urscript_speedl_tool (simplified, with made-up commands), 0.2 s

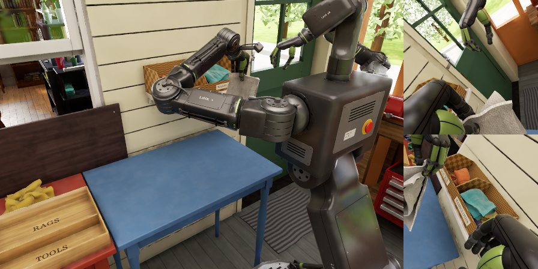R 347 308 1247, -21 98 3, -96 -21 20, 28, tips 15 25 124, 21 68 125, 4 68 125, -12 68 121, -27 70 109. L 161 315 1096, 9 97 21, -43 23 -88, 1, tips 14 -41 123, 16 -58 126, 4 -56 126, -13 -49 122, -27 -50 109. Base. Camera 1536, -1 46 89, 100 2 0

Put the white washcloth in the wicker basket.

right: speedl(in_tool([0.000, 0.000, 0.000, 0.00, 0.00, 0.00]), a=5)
right: rq_move(180)
right: set_thumb([0.000, 0.000, 0.000])
right: set_index([0.000, 0.000, 0.000])
right: set_middle([0.000, 0.000, 0.000])
right: set_ring([0.000, 0.000, 0.000])
right: set_little([0.000, 0.000, 0.000])
left: speedl(in_tool([0.009, 0.055, 0.111, -0.03, 0.11, 0.48]), a=5)
left: rq_move(255)
left: set_thumb([0.000, 0.000, 0.000])
left: set_index([0.000, 0.000, 0.000])
left: set_middle([0.000, 0.000, 0.000])
left: set_ring([0.000, 0.000, 0.000])
left: set_little([0.000, 0.000, 0.000])
set_base([0.000, 0.000, 0.00])
